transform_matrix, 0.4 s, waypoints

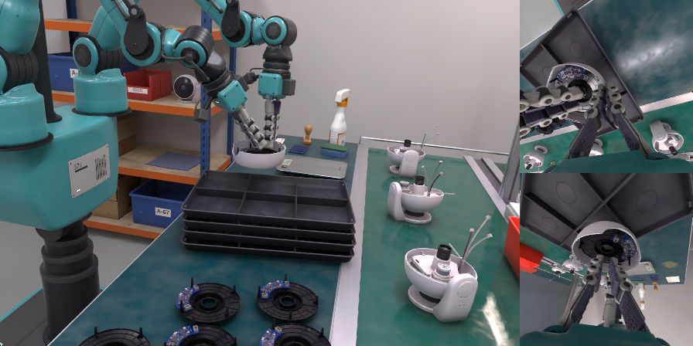R 573 -32 205, 43 42 -80, -71 71 -1, 13. L 592 28 188, -1 -9 -100, 21 97 -9, 1. Camera 805 -972 477, -21 91 -34, 97 25 5
right matrix: -0.560 -0.709 0.430 0.573 -0.573 0.706 0.417 -0.032 -0.598 -0.013 -0.801 0.205; gripper: 0.013
left matrix: -0.978 0.209 -0.005 0.592 0.209 0.973 -0.095 0.028 -0.015 -0.094 -0.995 0.188; gripper: 0.001

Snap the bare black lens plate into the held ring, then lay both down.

right matrix: -0.670 -0.516 0.534 0.595 -0.409 0.857 0.315 -0.020 -0.619 -0.007 -0.785 0.197
left matrix: -0.978 0.210 -0.005 0.592 0.209 0.973 -0.096 0.028 -0.015 -0.095 -0.995 0.188; gripper: 0.000
